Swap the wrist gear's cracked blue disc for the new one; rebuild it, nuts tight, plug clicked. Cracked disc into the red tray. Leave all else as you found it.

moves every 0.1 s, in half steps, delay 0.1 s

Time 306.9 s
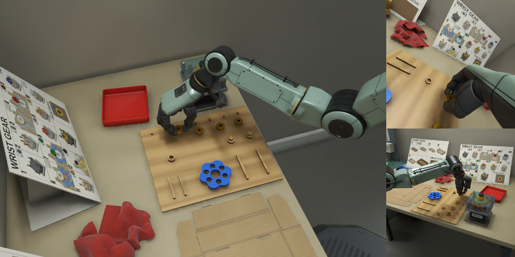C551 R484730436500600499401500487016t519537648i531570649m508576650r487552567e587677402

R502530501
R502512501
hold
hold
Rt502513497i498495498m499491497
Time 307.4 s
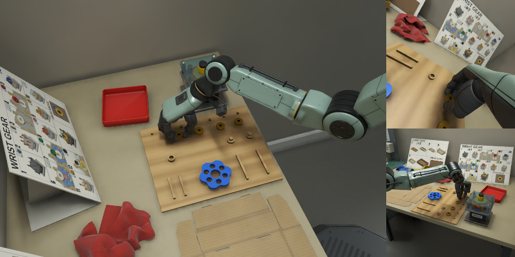C551 R484735436500600500401500487016t519537648i531570649m508576650r487552567e588677402

Rt500501500i500499500m500499500
Rt500499500i500501500m500501500
hold
R500502500t500500499i500501500m500501500
Ri500501500m500501500
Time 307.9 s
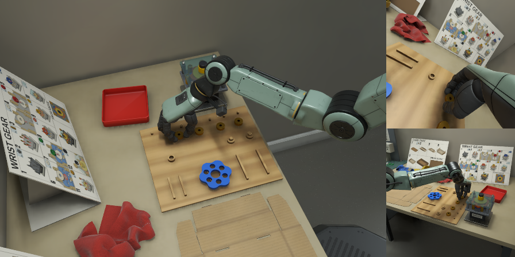C551 R484736436500600500401500487020t519535648i532572650m508577650r487552567e588677402

Rt500496500i500505500m500505500
Rt500492500i500513500m500509499r500498505
Rt500492500i499512500r500496508
Rt500496500i499507500m500503500r500497509
Rm500499500r500499507
Ri500499500r500500505
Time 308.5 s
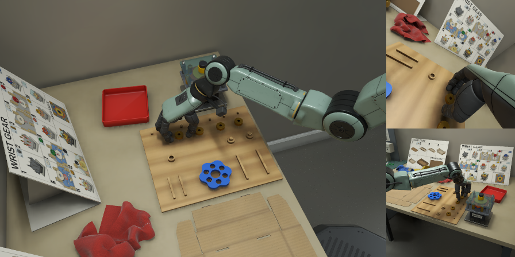C551 R484736436500600500401500487039t519527648i531584650m508586649r487548574e588677402

Rt500501500
hold
hold
R500466500500506500500t500497500i500503500m500502500
R500430500500510500500
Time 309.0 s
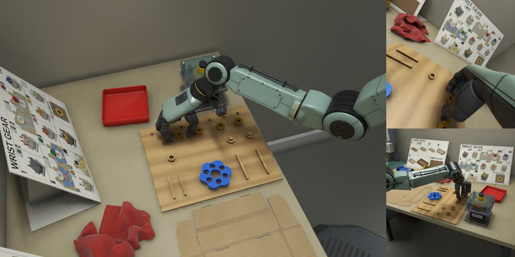C551 R484735436500600500401500488037t519528648i531583650m508584650r487548579e588677402

R501418498500510500500t500498500m500502500
R501422498498510499500
R500422500499510497500
R499420502501510498500
R501420503500510500500
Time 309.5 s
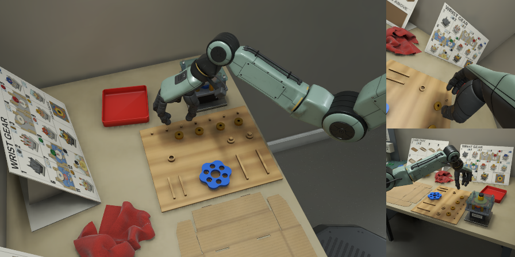C551 R484713436500600500400500498042t519525648i531586650m508586650r487548579e587677401

R502422508498510499500
R512434531499514497500
R523452557501518498500
R531474578500520500500
R535492588498520499500
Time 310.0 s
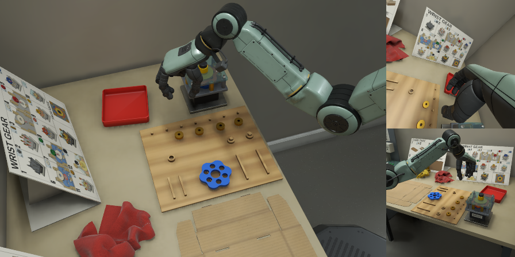C551 R487695445500600500401500512042t519525648i531586650m508587650r487548579e585675405

R537500591498520499500
R537500591500520500500
R537500591503520499500
R537502589503520499500
R531506578500518500500
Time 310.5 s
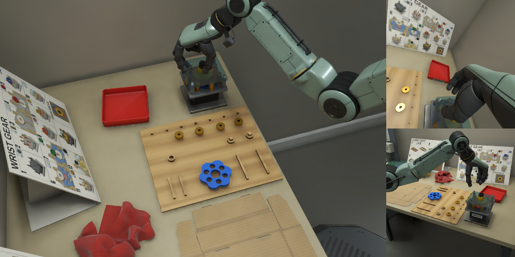C551 R498695470500600500405500531042t519525648i531586650m508587650r487548579e587673414

R525510562500514500500
R517508541503510499500
R510504522503506499500
R503502507
hold
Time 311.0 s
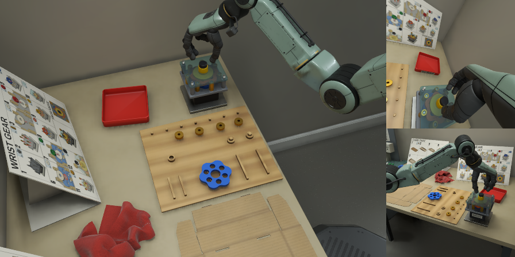C551 R503697483500600500409500540042t519525648i531586650m508587650r487548579e589672419

hold
hold
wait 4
R500516500
R500532500
R500538500
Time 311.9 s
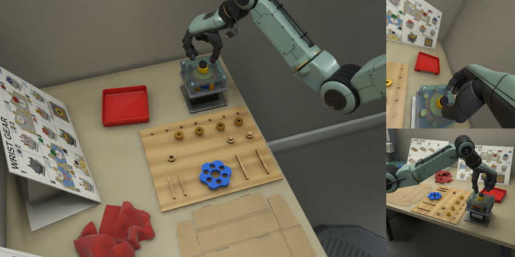C551 R503698483500600500408500540042t519525648i531586650m508587650r487548579e590672419

R500536500
R501528498
R501518498
hold
R500502500
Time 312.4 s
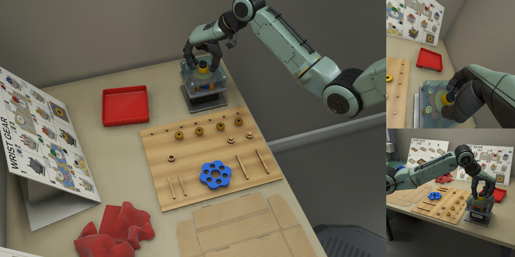C551 R503707483500600500408500540042t519525648i531586650m508587650r487548579e591674417

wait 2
Rt501501500i500499500m500499500
Rt501505500i500496500m500496500
hold
Ri500496500m500496500
Rt500503500i500496500m500496500
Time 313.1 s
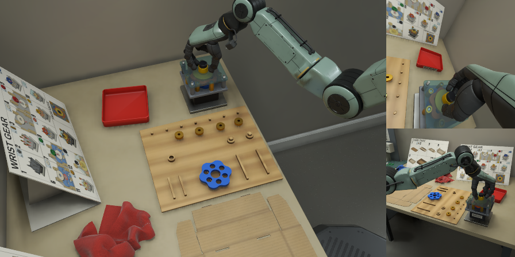C551 R503707483500600500408500540034t520530648i531583650m508583650r487548579e591674417

Ri500496500m500496500
Rt499503500i500496500m500496500
Rt500503500i500496500m500496500
Rt500503500i500496500m500496500
Rt500503500i500496500m500495500
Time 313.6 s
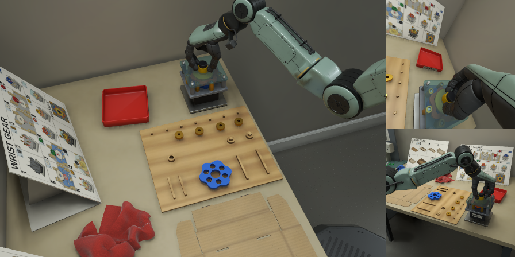C551 R503707483500600500408500540025t520533648i531577650m508577650r487548579e591674417

Rt500499500i500501500m500495500
Rt501510498i499496499m500496498r500500499
Rt502522494i498490497m500492496r500500496
Rt502525493i498489497m499492496
Rt501520494i499491497r500500496
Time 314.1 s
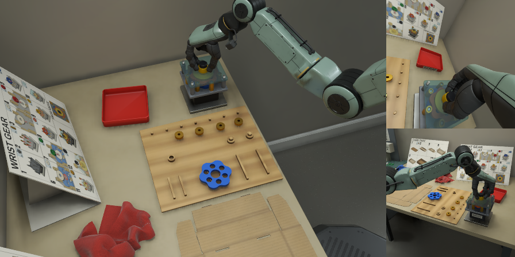C551 R503707483500600500408500540020t520535648i531575650m508574649r487549577e591674417

Rt501521494i498489497m499490496r500500497
R500498500t501522493i498488496r500500497
R500492500m500489496r500501497
R500486500t502523492m500489495r500501497
R500482500i498488496r500501497
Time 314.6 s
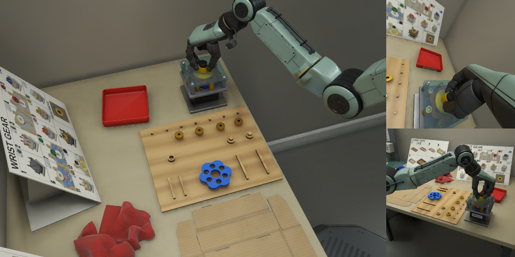C551 R503706483500600500408500540019t520536648i530575650m507574650r487549572e591674417

R500482500t502524492i498487496m500488495r500501497
R500480500
R500480500t502528490i498485495m500487494r500501498
R500474500t502529489m500486494r500502499
R500466500
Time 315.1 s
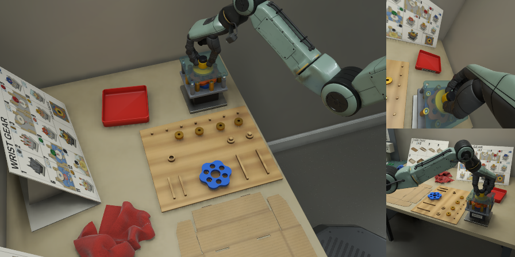C551 R503701483500600500408500540019t520536648i531575650m508574650r487551568e590673418

R500458500
R500456500
R500470500
hold
hold
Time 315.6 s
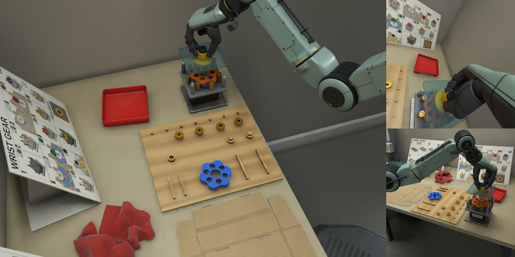C551 R503692483500600500409500540019t520537648i531575650m508574650r487552568e588671420

R477498462
R455498425
R447498411
R447498411
R448498413
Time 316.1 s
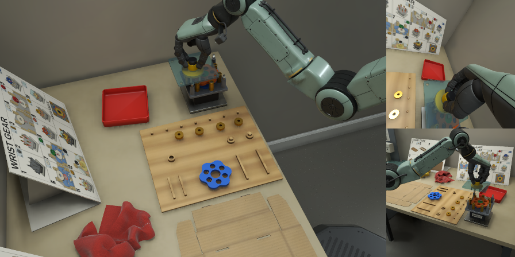C551 R494692467500600500409500540019t520537648i531575650m508574650r487552568e585672414

R448500416
R447500415
R448498413
R449498412
R450500414499500502500
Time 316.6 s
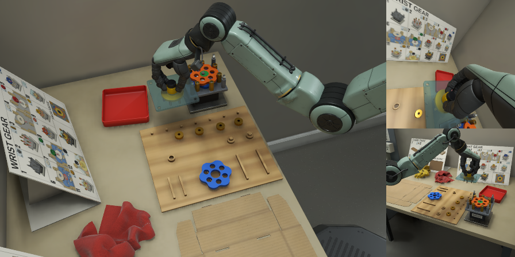C551 R479692444500600500409500540019t520537648i531575650m508574650r487552568e579672403

R453516424
R461534438
R477558462
R492574486
R501580498
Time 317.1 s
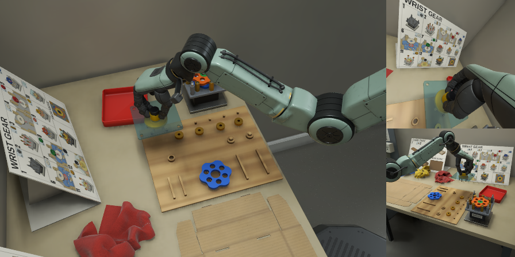C551 R469702427500600500409500541019t520537648i531575650m508574650r487552568e575672395

R502578501
R502580501
R502574501
R504554500
R503530502
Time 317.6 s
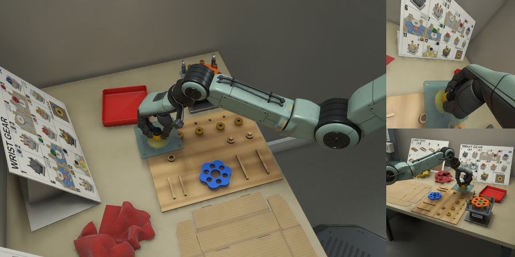C551 R469724427500600500409500540019t520537648i531575650m508574650r487552568e580675394

R502512501
hold
hold
hold
Rt501515496i499492498m499492497
R502500501t500501500i500499500m500499500
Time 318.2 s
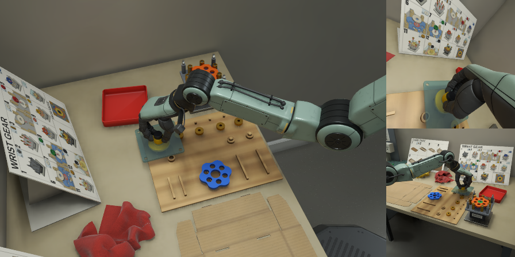C551 R469726427500600500409500540019t520537648i531575650m508574650r487552568e581676393

Rt500499500i500501500m500501500
hold
Rt500500499i500501500m500501500
Ri500501500m500501500
R500500500t500496500i499505500m500505500r500500501
Rt500492500i499510499m500511499r500498505
Rt499490501i499511500m500511500r500499506
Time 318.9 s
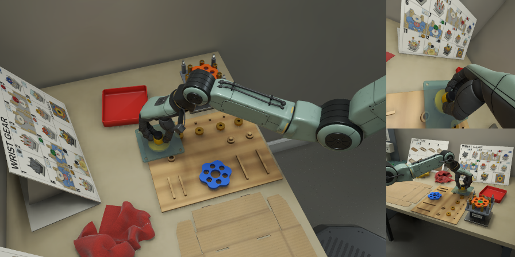C551 R469726427500600500409500540025t520533648i531578650m508578650r487552568e581676393

Rt499494500i500506500m500507500r500499506
Rr500499506
Rr500498505
Rr500498504
hold
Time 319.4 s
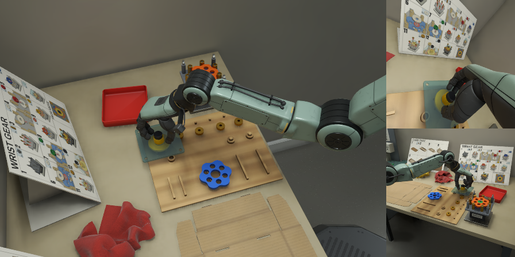C551 R469726427500600500409500540044t519525648i531588650m508588650r487549577e581676393

hold
R500490500
R500478500
R500452500
R500436500
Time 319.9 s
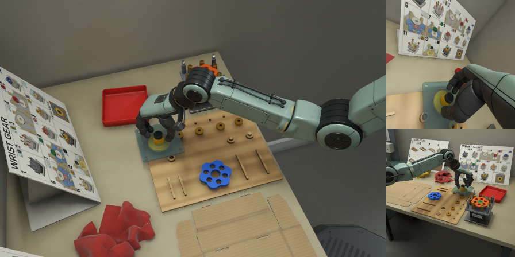C551 R469723427500600500409500540044t519525648i531588650m508588650r487548579e580675393

R500454500
hold
hold
hold
hold
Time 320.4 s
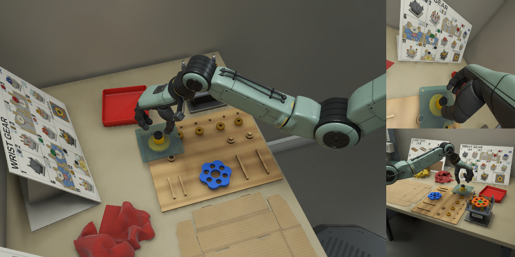C551 R469715427500600500409500540044t519525648i531588650m508588650r487548579e579675394

Rt500496501i499505501m500495498
Rt500485503i496518503m498480485
Rt500472502i494530501m499466461
Rt500469498i493529497m500472451
Rt501477497i493518496m502486459
Ri495507497m501497482
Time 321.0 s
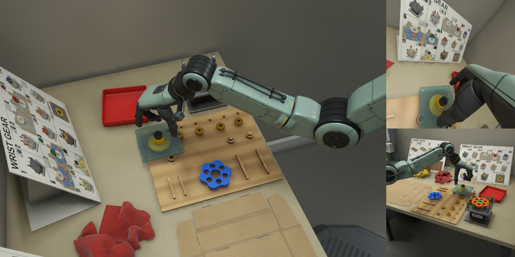C551 R469715427500600500409500540068t519499650i525618651m507555612r487548579e579675394

Rm500499493
Rm500500496
hold
hold
hold
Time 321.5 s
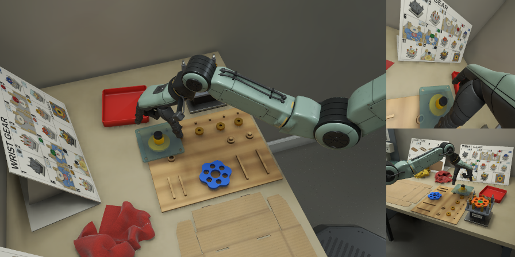C551 R469715427500600500409500540080t520487647i520620650m508552590r487548579e579675394

hold
R501462503500506500500t499508501i499499500
R505430510500512500500t499510501i499496500
R518432535500520500500
R534454559501528498500i500501499
R543476579501534498500t500501500i500504498
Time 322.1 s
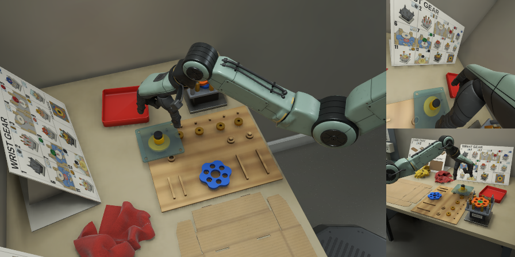C551 R471704431499600500413499549067t519496648i519613652m508552590r487548579e578674395

R548494586498538499500i500505498
R549500587498538499500t500503501i500508498
R548500586501538498500t500511501i500499500m500500498r500500498
R550500586501538498500t500500501i500506498m500501500r500500501
R549500587503538499500t500497500i500504498r500500501
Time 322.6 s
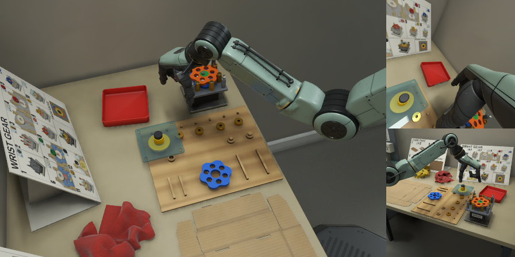C551 R484701453500600499434500575063t519500649i520613652m508552589r487548579e581674400

R549500587503536499500m500500501
R547500583501536498500i500505498
R542506573501532498500i500505498
R534512559501526498500i500505498
R522510540501518498500t501505501i500503500m500500499r500500499
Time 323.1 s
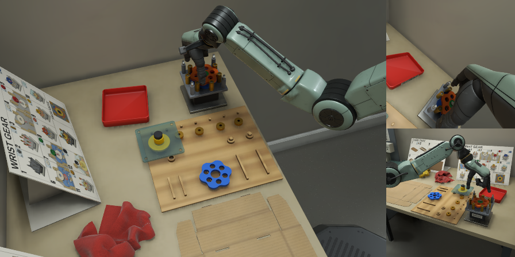C551 R497702476500600499463500593065t519498649i520612652m508552590r487548580e582672407

R509504520502508501500t501516501i500493501m500500496r500500497
R505500508502504501500t501525501i501481502r500500496
Rt501523500i501479502m500500496r500500496
Rt499486499i499514497m500500503r500500503
Ri499519496r500500504
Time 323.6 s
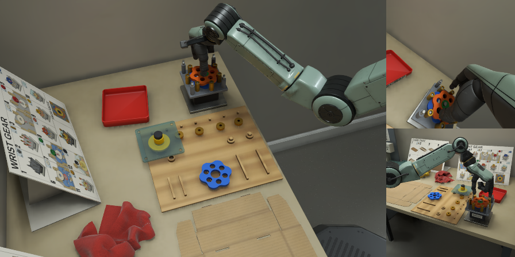C551 R500703482500600500472500596035t520520650i521596654m508552585r487548576e582672409

Rm500500504
hold
R500504500
R498518499
R498534499t500499499
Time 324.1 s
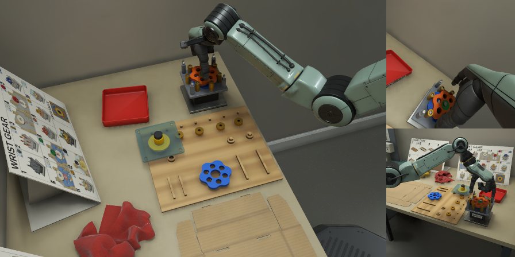C551 R500704482500600500472500596066t519498649i519615650m508552589r487548580e582672409

R500542500
R500542500
R500532500
R501520498
R500508500
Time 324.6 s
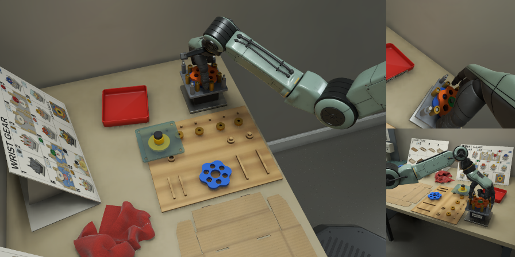C551 R500714482500600500472500596067t519497648i519615650m508552589r487548580e584673408

hold
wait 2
Rt500505500i500496500
Rt500506500i500494500
Rt500506500
Rt500506500i500495500
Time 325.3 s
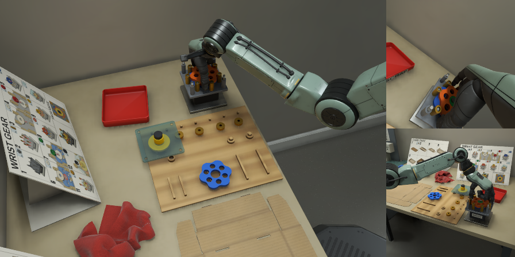C551 R500715482500600500472500596061t519501648i520611650m508552589r487548580e584673408

Rt500506500i500494500
Rt500506500
Rt500507501i500493501r500500499
Rt501519500i501481500m500500497r500500497
Rt502531498i503469498m500500496r500500496
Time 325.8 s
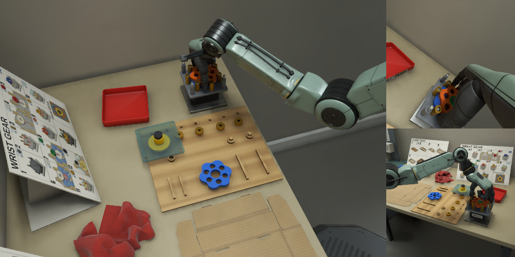C551 R500715482500600500472500596055t519506648i519607650m508552589r487548580e584673408

Rt502534496i503466497
Rt502535496m500500496r500500497
Rm500500496r500500497
Rm500500496r500500497
Ri503466497m500500496r500500497
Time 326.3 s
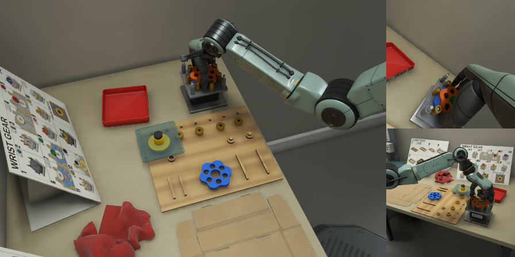C551 R500715482500600500472500596053t519507649i519606650m508553583r487548574e584673408

Rm500500496r500501497
R500496500
R500490500m500501497r500501497
R500484500
R500482500
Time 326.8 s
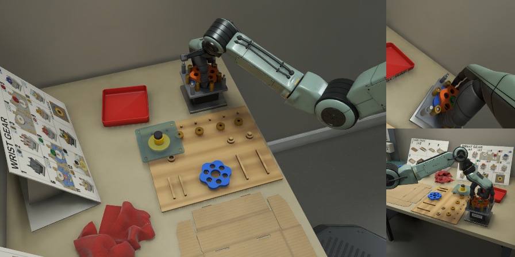C551 R500714482500600500472500596053t519507649i519606650m508553578r487550570e584673408

R500482500m500501499r500502499
R500482500
R500480500
R500478500
R500474500
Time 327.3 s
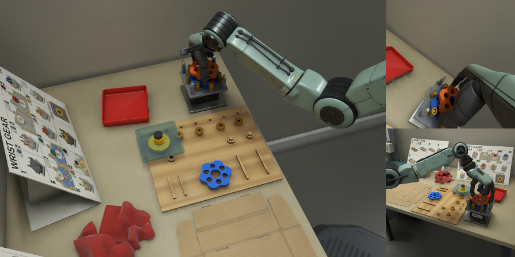C551 R500709482499600500472500596053t519508649i519606650m508554576r487552568e583673409

R500466500
R500468500
hold
hold
hold
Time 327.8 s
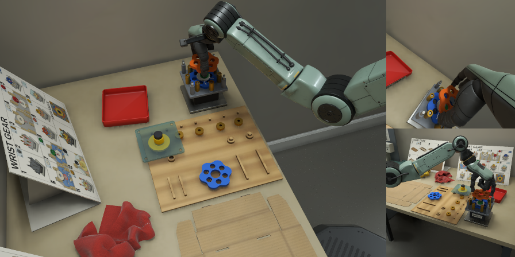C551 R500702482499600500472500596053t520508649i519606650m508554576r487552568e582672409

R491500457501494498500
R481498413501488498500
R477500394500486500500
R478500395500486500500
R479502397498486499500t501534496r500500499
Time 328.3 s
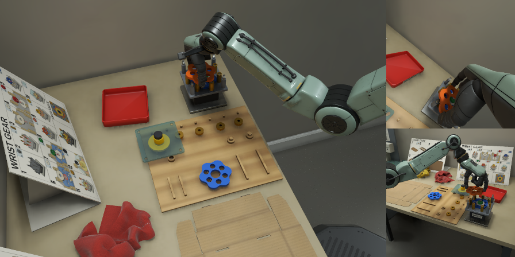C551 R497702467500600501465499594053t519508649i519606650m508554576r487552568e583675402

R478500399498486499500
R478500399498488499500
R479500397498488499500
R479500397498486499500
R479500397497486501500
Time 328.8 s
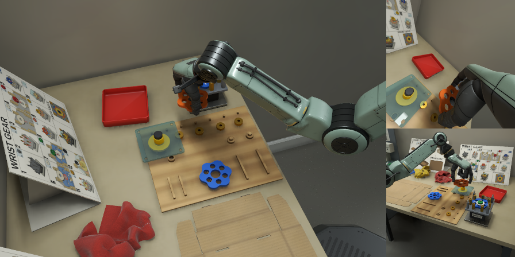C551 R491702439500600501454500589053t519508649i519606650m508554576r487552567e585678391

R478500399499486502500
R478500399500486500500
R478500399498486499500
R478502399498486499500
R479506402498486499500
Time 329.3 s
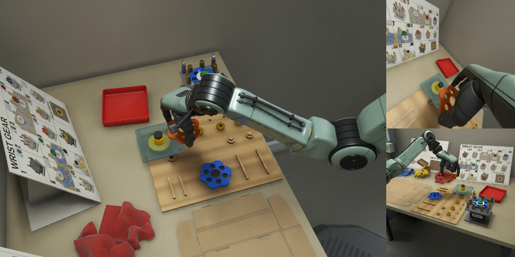C551 R485702410500600501443499582053t519508649i519606650m508554576r487552567e584679381

R480516407497486501500
R486540435499488502500
R493568465500490500500
R497580486497490501500
R501584498497492501500
